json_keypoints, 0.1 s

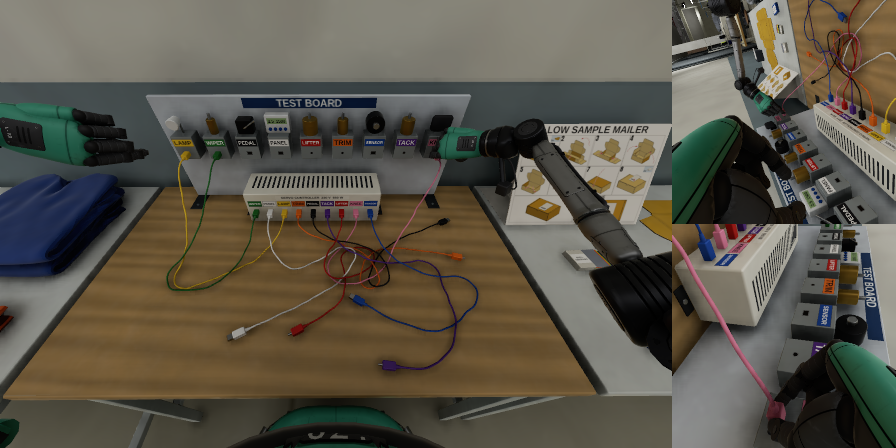R 713 -291 205, 78 -1 -62, 7 100 6, 1, tips 14 36 124, 16 60 125, 7 45 63, -10 43 56, -22 42 51. L 488 358 351, 83 -27 -49, 34 94 6, 12, tips 16 -28 124, 15 -65 126, 6 -43 74, -10 -40 66, -21 -39 59. Base. Head 0 43. Camera 106 1 566, 69 0 -73, 0 -100 0
{"right": {"points": [619.7, -289.5, 279.9, 712.7, -301.7, 204.4, 714.1, -280.5, 205.7], "thumb": [13.6, 36.0, 123.6], "index": [16.4, 59.9, 124.9], "middle": [6.8, 44.8, 63.1], "ring": [-9.7, 42.9, 56.2], "little": [-22.2, 42.3, 50.7]}, "left": {"points": [389.0, 390.4, 409.7, 493.8, 373.2, 351.6, 483.1, 343.6, 349.6], "thumb": [15.5, -27.7, 124.0], "index": [15.2, -65.5, 125.6], "middle": [6.5, -43.2, 74.1], "ring": [-9.9, -40.3, 66.1], "little": [-21.0, -39.2, 59.4]}, "base": [0.0, 0.0, 0.000], "head": [0.000, 0.752]}

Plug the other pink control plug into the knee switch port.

{"right": {"points": [628.2, -289.5, 280.2, 721.7, -303.8, 205.6, 723.4, -283.9, 206.6], "thumb": [18.2, 70.0, 106.7], "index": [22.5, 26.9, 107.2], "middle": [6.7, 45.3, 63.7], "ring": [-9.8, 43.0, 56.2], "little": [-21.9, 42.3, 50.5]}, "left": {"points": [392.0, 389.7, 408.8, 496.7, 372.6, 350.5, 485.8, 342.8, 348.5], "thumb": [15.9, -27.2, 124.0], "index": [15.9, -65.5, 125.6], "middle": [6.5, -43.3, 74.3], "ring": [-10.0, -40.9, 65.6], "little": [-21.6, -38.9, 59.8]}, "base": [-0.2, 0.0, 0.000]}
